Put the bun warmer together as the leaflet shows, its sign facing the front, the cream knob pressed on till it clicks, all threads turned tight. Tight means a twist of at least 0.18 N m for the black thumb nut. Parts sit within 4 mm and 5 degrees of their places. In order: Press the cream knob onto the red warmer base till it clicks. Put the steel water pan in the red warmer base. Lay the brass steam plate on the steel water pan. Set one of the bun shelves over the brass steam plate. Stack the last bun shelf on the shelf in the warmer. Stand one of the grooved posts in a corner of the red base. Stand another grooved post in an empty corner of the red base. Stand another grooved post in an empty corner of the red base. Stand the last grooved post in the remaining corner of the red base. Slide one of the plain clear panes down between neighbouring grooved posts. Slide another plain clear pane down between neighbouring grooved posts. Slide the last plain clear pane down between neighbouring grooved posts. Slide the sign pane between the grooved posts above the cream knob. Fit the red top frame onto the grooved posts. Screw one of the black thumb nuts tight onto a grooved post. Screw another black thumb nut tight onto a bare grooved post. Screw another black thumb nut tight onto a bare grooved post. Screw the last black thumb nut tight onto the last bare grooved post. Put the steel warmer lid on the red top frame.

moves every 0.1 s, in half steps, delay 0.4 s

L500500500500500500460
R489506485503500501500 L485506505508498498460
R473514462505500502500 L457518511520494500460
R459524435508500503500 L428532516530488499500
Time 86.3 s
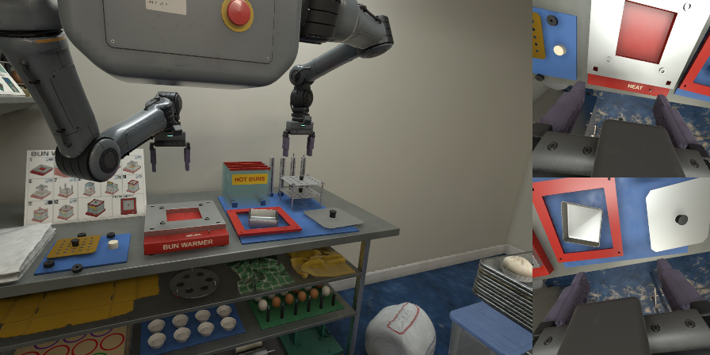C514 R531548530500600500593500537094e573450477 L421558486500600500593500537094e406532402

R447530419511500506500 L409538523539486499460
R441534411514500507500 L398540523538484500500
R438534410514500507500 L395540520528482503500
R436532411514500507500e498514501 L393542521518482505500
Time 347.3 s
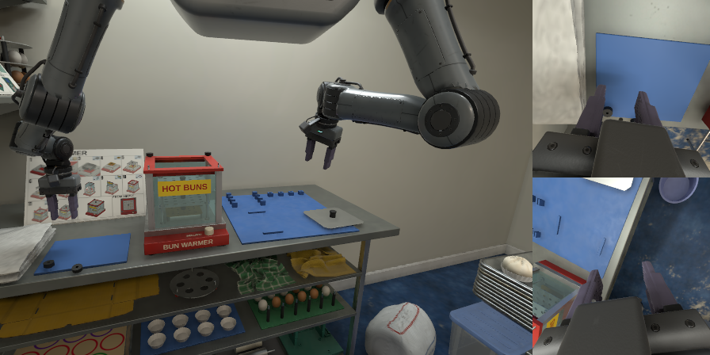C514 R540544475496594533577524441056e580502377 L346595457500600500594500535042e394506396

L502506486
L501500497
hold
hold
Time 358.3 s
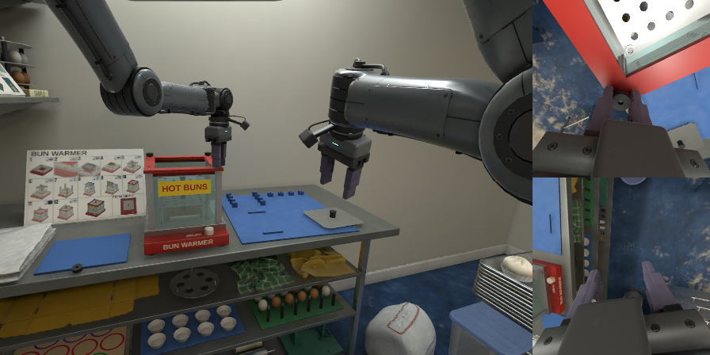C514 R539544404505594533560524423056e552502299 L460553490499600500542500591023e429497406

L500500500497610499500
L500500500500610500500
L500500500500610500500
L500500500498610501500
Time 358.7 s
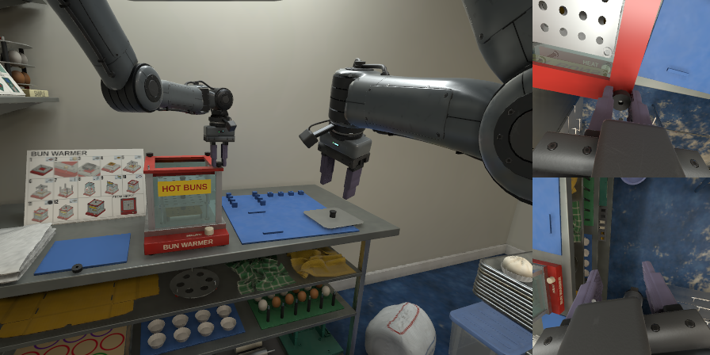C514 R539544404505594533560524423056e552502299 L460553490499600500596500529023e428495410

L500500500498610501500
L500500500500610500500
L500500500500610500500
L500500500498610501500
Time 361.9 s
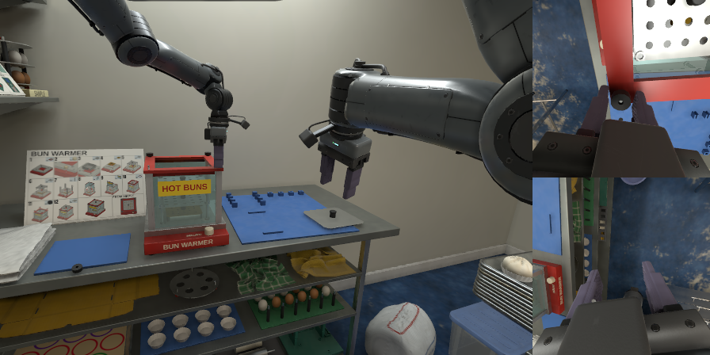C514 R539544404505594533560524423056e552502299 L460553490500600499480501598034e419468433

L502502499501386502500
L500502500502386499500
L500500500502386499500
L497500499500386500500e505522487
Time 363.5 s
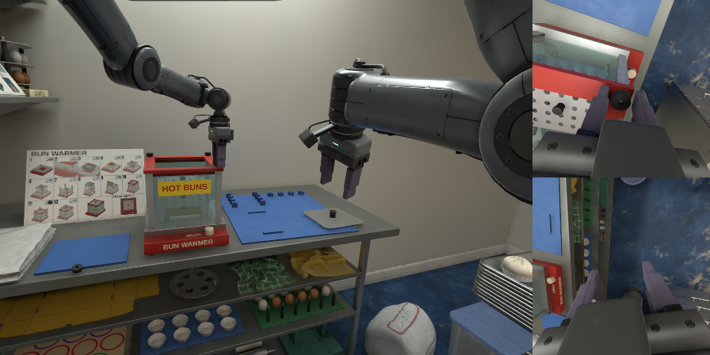C514 R539544404505594533560524423056e552502299 L460553490500600499552499415034e423483422

L500500500503388501500
L500500500501388502500
L500500500501386502500
L500500500502386499500
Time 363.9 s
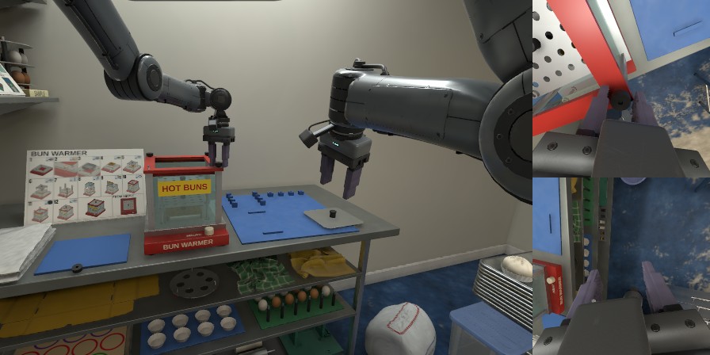C514 R539544404505594533560524423056e552502299 L460553490500600499599500486034e427490415

L500500500502388499500
L501500502501388502500
L501500502501388502500
L500502500501388502500
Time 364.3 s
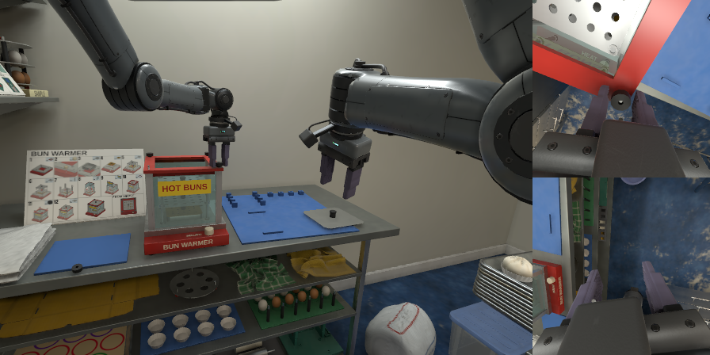C514 R539544404505594533560524423056e552502299 L460553490499600499575501567034e429495409

L499502498500394500485
L500500500502434499500
hold
hold
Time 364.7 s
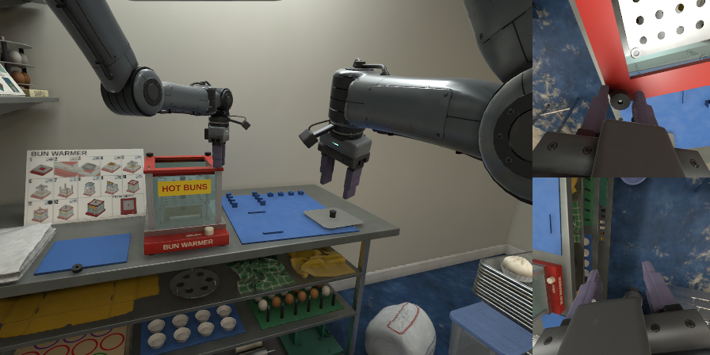C514 R539544404505594533560524423056e552502299 L460553490500600499497501600034e430497406

hold
hold
L498500501500548500494
L498500501500596500500
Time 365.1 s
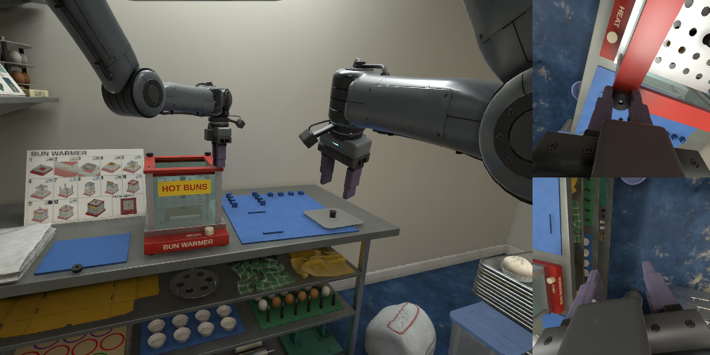C514 R539544404505594533560524423056e552502299 L460553490500600500448500586024e431498405

L497500499500612500500
L500500500500612500500
L500500500500612500500e492490517
L500500500500612500500
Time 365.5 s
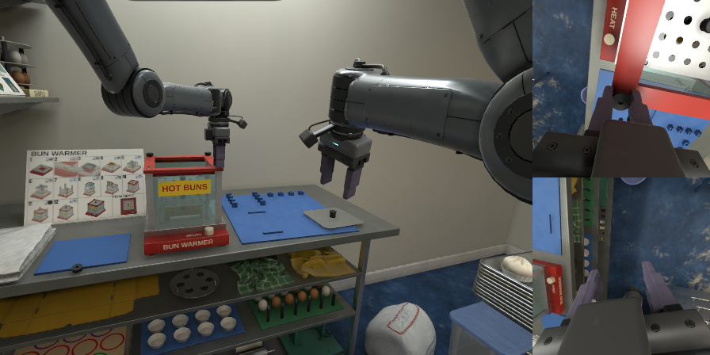C514 R539544404505594533560524423056e552502299 L460553490500600500472500596024e430498405

L500500500498612501500
L500500500498612501500
L500500500498612501500
L500500500498612501500
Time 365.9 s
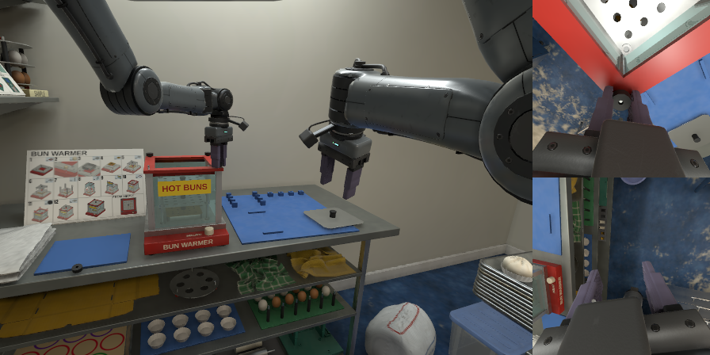C514 R539544404505594533560524423056e552502299 L460553490500600500555500584024e429497407

L500500500498612501500
L500500500498612501500e486466537
L500500500498612501500
L500500500500612500500
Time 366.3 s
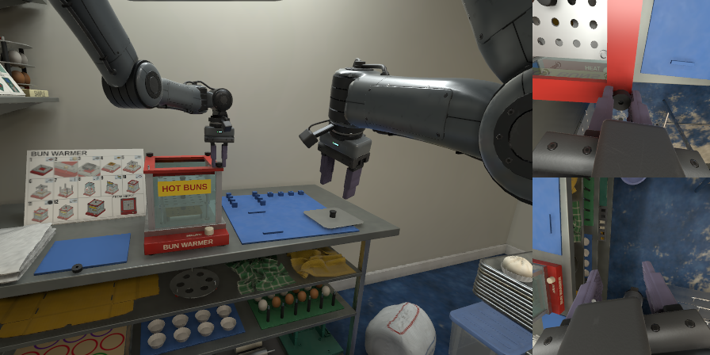C514 R539544404505594533560524423056e552502299 L460553490500600500599500513023e427494411

L500500500500610500500
L500500500498612501500
L500500500500612500500
L500500500500612500500
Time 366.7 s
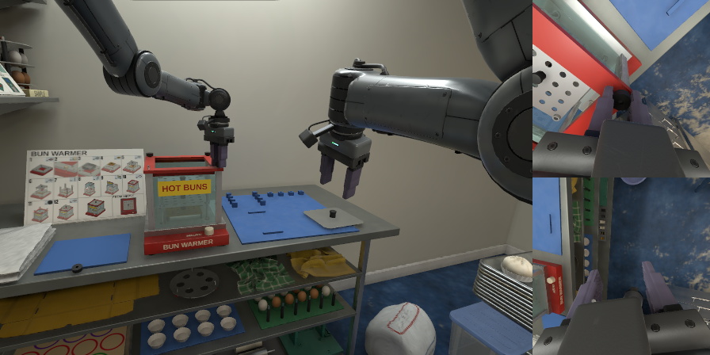C514 R539544404505594533560524423056e552502299 L460553490500600500574500433023e425487419

L500500500500612500500
L500500500500612500500
L500500500500612500500
L500500500500612500500
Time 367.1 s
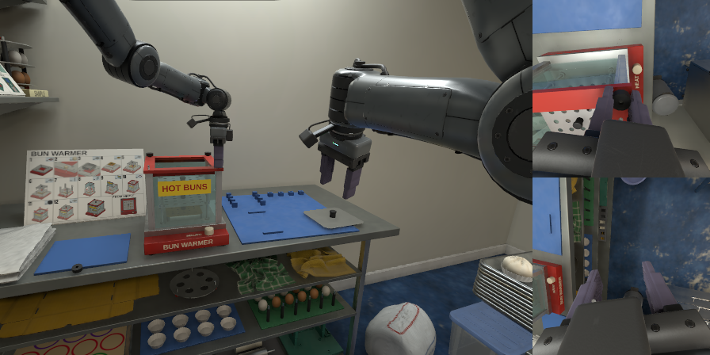C514 R539544404505594533560524423056e552502299 L460553490500600500498500400023e421480425

L500500500500612500500
L500500500500612500500
L500500500500614500500
L499500498500614500500e499492507
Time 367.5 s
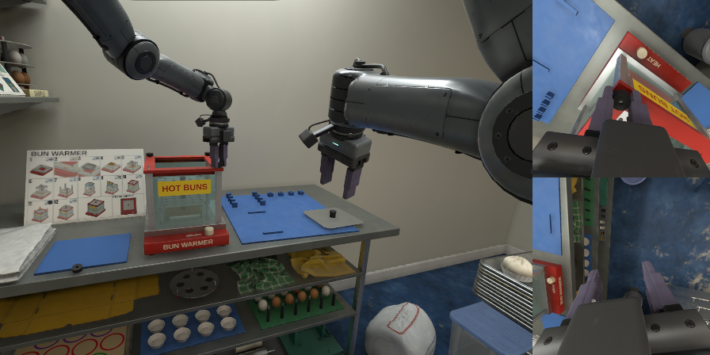C514 R539544404505594533560524423056e552502299 L460553490500600500423500436023e420475428

L499500498500612500500
L500500500500612500500
L500500500500614500500
L500500500500614500500
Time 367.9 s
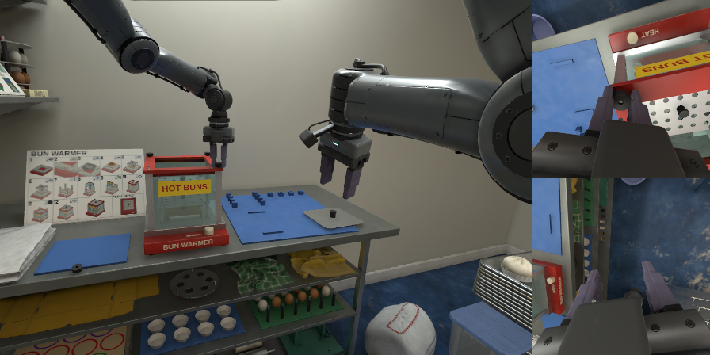C514 R539544404505594533560524423056e552502299 L460553490500600500402500518023e419471431

L500500500500612500500
L500500500500604500511
L500500500500564500500
L500500500500522500500
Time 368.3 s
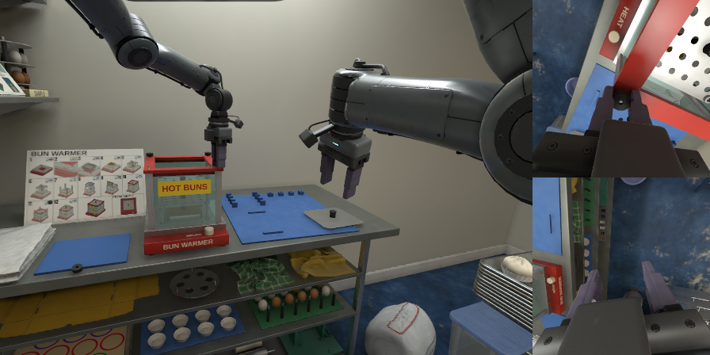C514 R539544404505594533560524423056e552502299 L460553490500600500449500586023e419469432

hold
hold
hold
L500500500500492500500
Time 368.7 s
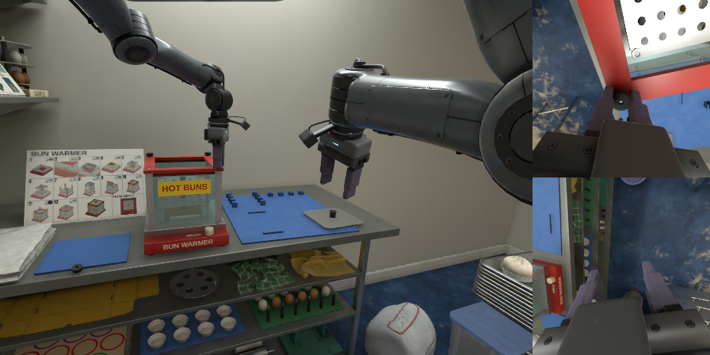C514 R539544404505594533560524423056e552502299 L460554490500600500508500600024e418466434

L500500500500450500500
L500500500500406500500
L502500499500388500500
L500500500500386500500e507518490
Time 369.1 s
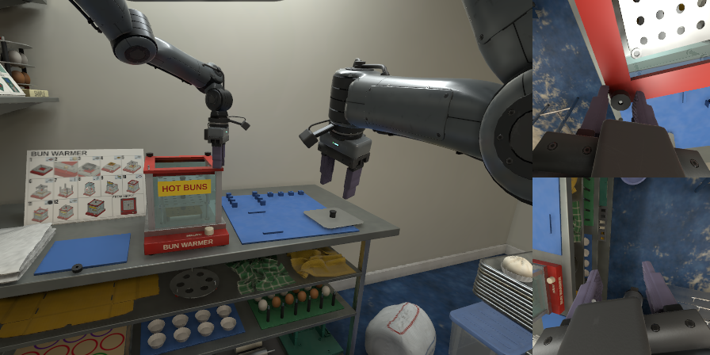C514 R539544404505594533560524423056e552502299 L460553490500600500507500600034e418466434

L500500500500386500500
L499500498501386502500
L500500500501386502500
L501500502500384500500
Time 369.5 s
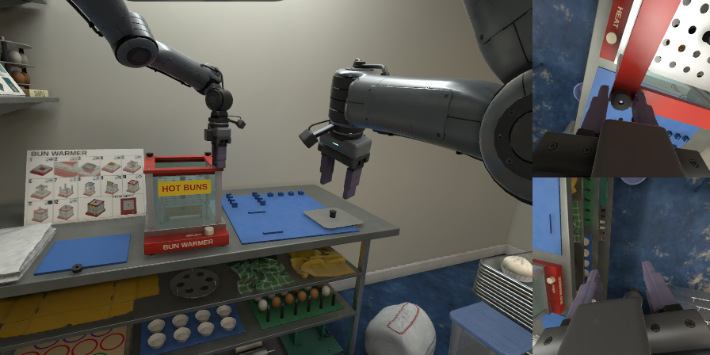C514 R539544404505594533560524423056e552502299 L460553490500600500442500582034e418468433

L500500500500384500500
L500500500500384500500
L500500500501386502500
L500500500501386502500e507524486
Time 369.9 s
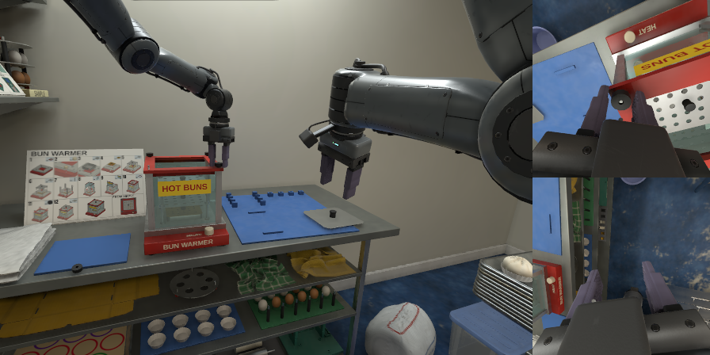C514 R539544404505594533560524423056e552502299 L460553490500600500400500508034e419471431

L502500499500386500500
L499502498500386500500
L498500501501384502500
L500500500501384502500
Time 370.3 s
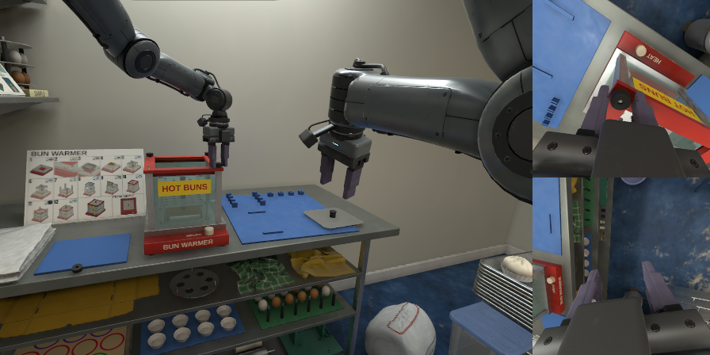C514 R539544404505594533560524423056e552502299 L460553490499600500431499428034e420474429

L503500501502384499500
L500500500502386499500
L500500500500386500500e515534466
L500500500500386500500
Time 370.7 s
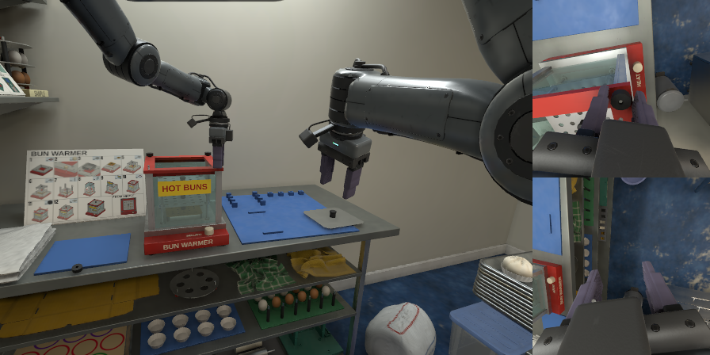C514 R539544404505594533560524423056e552502299 L460553490499600499512499401034e421479426

L499502498501386502500
L500502500501386502500
L500500500500386500500
L500500500500386500500
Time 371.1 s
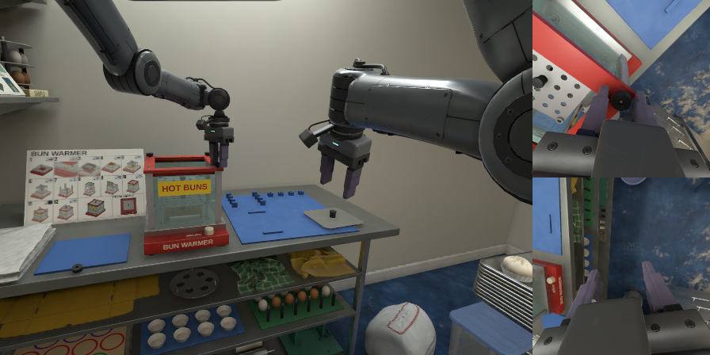C514 R539544404505594533560524423056e552502299 L460553490500600500584500446034e424486420

L500500500503386501500
L501500502503386501500
L500500500501386502500
L500500500501388502500
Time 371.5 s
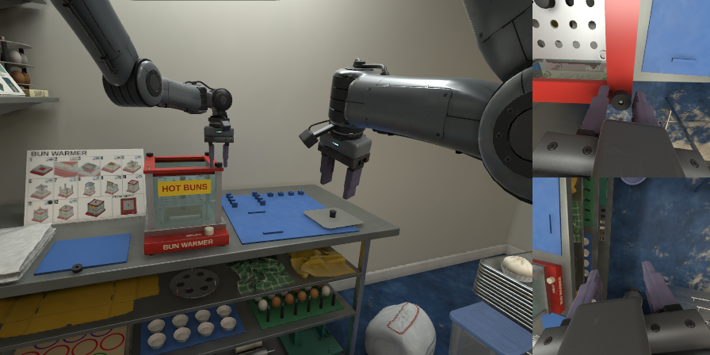C514 R539544404505594533560524423056e552502299 L460553490500600499595500531034e427493412

L500500500503388501500
L500500500502386499500
L500500500500386500500
L501500502501386502500
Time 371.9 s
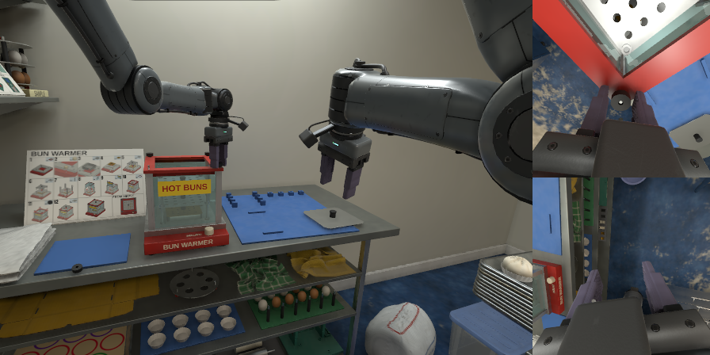C514 R539544404505594533560524423056e552502299 L460553490499600499537501593034e429496407

L501500502501386502500
L500500500500394500485e503500501
L500500500500434500500
L497500499501478502500
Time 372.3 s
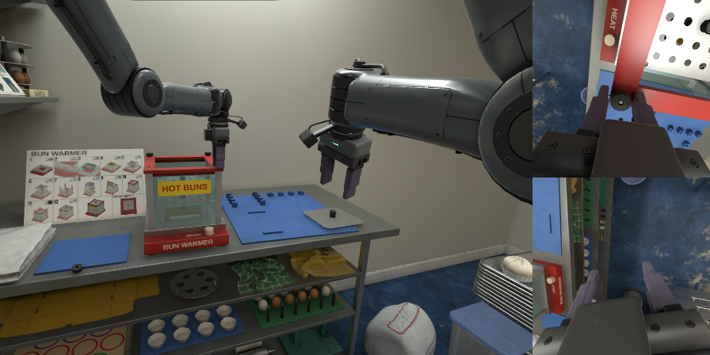C514 R539544404505594533560524423056e552502299 L460553490500600499452501588034e430498405

hold
L500500500500500500500
hold
hold
